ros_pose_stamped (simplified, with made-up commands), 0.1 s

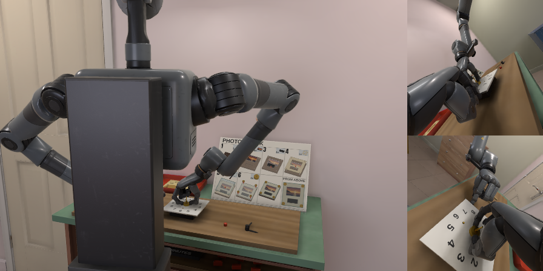R 407 -59 870, 0 0 -100, 10 99 0, 9, tips 16 28 107, 25 63 109, 6 45 63, -13 42 57. L 378 35 873, 16 -60 -79, -20 76 -62, 0, tips 23 -44 81, 23 -47 124, 6 -44 75, -13 -40 66. Base. Camera -789 -277 1406, 97 12 -21, 13 -99 1
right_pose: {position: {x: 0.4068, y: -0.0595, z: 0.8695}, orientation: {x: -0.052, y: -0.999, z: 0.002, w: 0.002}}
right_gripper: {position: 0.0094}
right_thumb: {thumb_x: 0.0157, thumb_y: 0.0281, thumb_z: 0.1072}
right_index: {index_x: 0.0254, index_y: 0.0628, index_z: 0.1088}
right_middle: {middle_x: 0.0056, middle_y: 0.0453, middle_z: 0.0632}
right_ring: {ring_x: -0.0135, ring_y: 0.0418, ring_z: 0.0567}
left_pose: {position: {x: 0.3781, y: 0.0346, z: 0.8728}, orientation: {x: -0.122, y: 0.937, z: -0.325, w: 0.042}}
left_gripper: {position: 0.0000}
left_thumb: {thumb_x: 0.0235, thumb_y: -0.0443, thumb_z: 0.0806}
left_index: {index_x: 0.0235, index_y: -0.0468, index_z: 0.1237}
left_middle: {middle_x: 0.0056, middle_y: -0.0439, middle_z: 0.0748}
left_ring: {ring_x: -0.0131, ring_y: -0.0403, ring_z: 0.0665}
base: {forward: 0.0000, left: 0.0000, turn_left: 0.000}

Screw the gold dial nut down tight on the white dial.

right_pose: {position: {x: 0.4068, y: -0.0594, z: 0.8694}, orientation: {x: -0.103, y: -0.995, z: 0.001, w: -0.001}}
right_gripper: {position: 0.0000}
right_thumb: {thumb_x: 0.0190, thumb_y: 0.0349, thumb_z: 0.1042}
right_index: {index_x: 0.0244, index_y: 0.0539, index_z: 0.1043}
right_middle: {middle_x: 0.0056, middle_y: 0.0453, middle_z: 0.0631}
right_ring: {ring_x: -0.0135, ring_y: 0.0427, ring_z: 0.0567}
left_pose: {position: {x: 0.3780, y: 0.0349, z: 0.8727}, orientation: {x: -0.122, y: 0.937, z: -0.325, w: 0.042}}
left_thumb: {thumb_x: 0.0235, thumb_y: -0.0440, thumb_z: 0.0809}
left_index: {index_x: 0.0235, index_y: -0.0464, index_z: 0.1239}
left_middle: {middle_x: 0.0056, middle_y: -0.0439, middle_z: 0.0747}
left_ring: {ring_x: -0.0130, ring_y: -0.0403, ring_z: 0.0664}
